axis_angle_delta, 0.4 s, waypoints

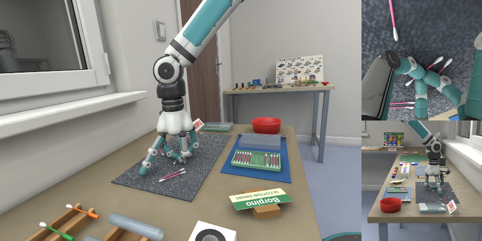R 608 280 0, 1 0 -100, -100 -8 -1, 1, tips 0 -7 133, 111 -36 131, 7 6 133, -6 7 133, -113 -36 129. Base. Camera 300 669 246, 57 -78 -25, -82 -57 -11

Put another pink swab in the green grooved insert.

position: -0.8 -0.3 1.5; rotation: -0.61 0.79 0.00 0.6; gripper: 0.0; thumb: 0.0 0.1 -0.1; index: 0.1 0.0 -0.1; middle: -0.2 0.0 -0.1; ring: 0.2 -0.2 -0.1; little: 0.2 0.0 0.2
base: 0.0 0.0 0.0
